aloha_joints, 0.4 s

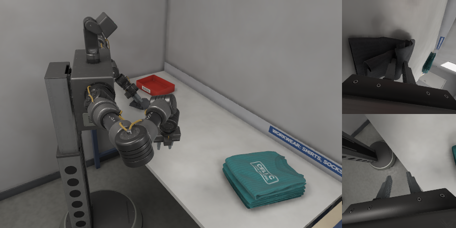R joints 128 77 -113 142 -72 24 73, 329 -340 271, 1 34 -94, 100 -5 0, 39. L joints 67 92 -134 108 18 17 -36, 332 473 34, 58 -53 -62, 45 -42 79, 18. Torso joints 792. Base. Camera 99 -1268 1046, 22 82 -53, 97 -23 6
[1.164, 1.599, -2.345, 1.877, 0.315, 0.292, -0.637, 0.17, 2.236, 1.336, -1.970, 2.481, -1.264, 0.412, 1.275, 0.36, 0.792, 0.000, 0.000, 0.000]

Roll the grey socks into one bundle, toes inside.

[1.106, 1.633, -2.282, 1.873, 0.293, 0.324, -0.644, 0.22, 2.240, 1.336, -1.972, 2.482, -1.264, 0.414, 1.277, 0.36, 0.792, 0.000, 0.000, 0.000]
